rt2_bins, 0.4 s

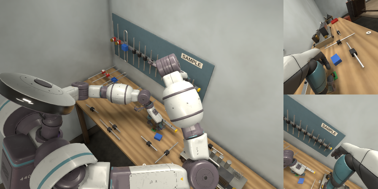R 688 -157 506, 0 0 -100, 100 0 0, 119, tips 21 -14 152, 30 130 154, 6 130 155. L 734 -19 31, 0 0 -100, -22 98 0, 12, tips 24 -35 133, 26 -81 135, 9 -55 93. Base. Camera 10 -599 1211, 51 52 -68, 73 -68 4

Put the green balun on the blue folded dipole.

0 128 128 128 128 128 128 0 128 128 128 128 128 128 128 128 128 128 128 124 128 128 128 230 128 127 128 128 128 128 128 128 128 128 128 128
